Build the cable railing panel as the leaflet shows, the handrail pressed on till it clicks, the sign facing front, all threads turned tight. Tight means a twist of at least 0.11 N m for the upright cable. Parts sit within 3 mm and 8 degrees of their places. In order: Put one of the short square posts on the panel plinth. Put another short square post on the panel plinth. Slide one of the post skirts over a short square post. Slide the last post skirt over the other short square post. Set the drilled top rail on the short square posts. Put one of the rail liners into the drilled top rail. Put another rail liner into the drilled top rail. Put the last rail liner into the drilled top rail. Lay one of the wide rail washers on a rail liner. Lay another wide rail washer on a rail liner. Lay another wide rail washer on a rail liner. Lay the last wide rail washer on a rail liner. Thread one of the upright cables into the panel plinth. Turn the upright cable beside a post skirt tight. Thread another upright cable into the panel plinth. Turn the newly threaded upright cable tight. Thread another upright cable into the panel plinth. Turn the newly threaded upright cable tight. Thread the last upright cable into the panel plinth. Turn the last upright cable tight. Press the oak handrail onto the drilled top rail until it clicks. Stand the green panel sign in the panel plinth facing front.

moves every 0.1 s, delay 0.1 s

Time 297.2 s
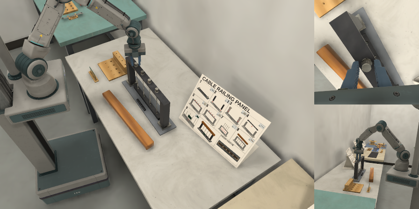C551 R463745524499600501598501522028e390641527

R500500500500440500500
R500500500500440500500e504495484
R500500500500440501500
R500500501500440501500
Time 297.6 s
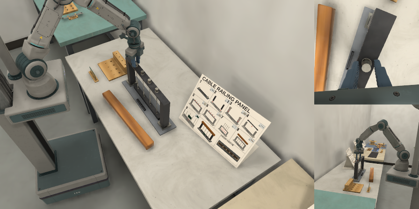C551 R463745524499600500546500589028e392637519

R500499500500439500500
R500500500500439500500
R500500500500440500500
R500500501500440500500
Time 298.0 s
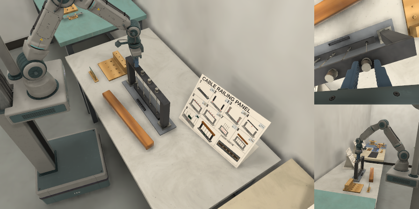C551 R463745524499600500461500592028e394636512

R499500500500440500500e503497486
R499500500500440500500
R499500500500439500500
R500499499500439500500
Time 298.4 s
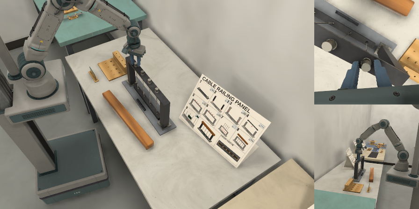C551 R463746524500600499404500530028e395635505

R500499499500440500500
R500500500500440500500
R500501500500440500500
R500500499500440500500
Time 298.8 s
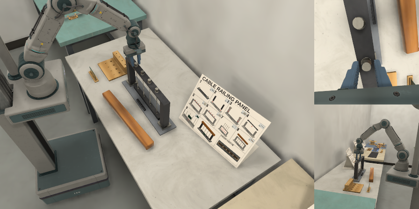C551 R463745524501600500416500445028e398634498

R500500499500439500500e505502486
R500500500500439500500
R500500500500440500500
R500500499500444500500e510506473
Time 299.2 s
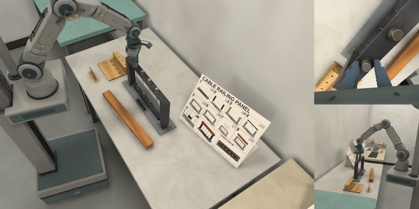C551 R463746524500600500489500401028e400635491

R500500499500464500500
R500500500500486500500
hold
hold
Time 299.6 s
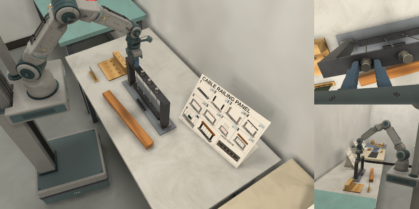C551 R463746523500600500541500409028e403637484

R501500499500501500479e502501496
R501499499e502501494
Re502501495
hold
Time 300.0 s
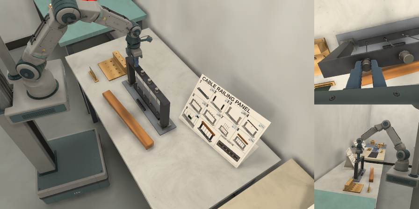C551 R463746523500600500541500409016e403637483

R500499501500503500500
R500499501500522500500e498499502
R500499501500544500500
R500499501500555500500
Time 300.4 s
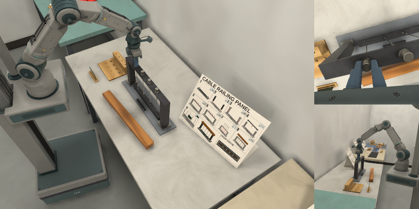C551 R463746523500600500530500405016e404637483

R500499501500557500500
R500499501500557500500
R500499501500556500500
R500499501500556499500
